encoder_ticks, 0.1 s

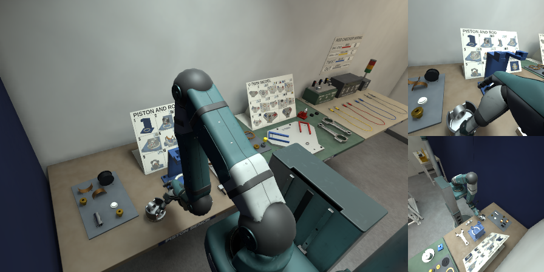R joints 86 54 145 -72 52, 121 -390 100, 50 -37 -78, -57 -82 3, 72, tips 15 -12 123, 15 106 123, 6 43 74. Torso joints 796. Base. Camera 349 140 856, -47 -64 -61, -85 52 10
3029,2664,3701,1232,2635,72,15,-12,123,15,106,123,6,43,74,796,0,0,2048

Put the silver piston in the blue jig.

3024,2713,3689,1194,2633,72,15,-12,123,15,106,124,7,43,74,796,0,0,2048
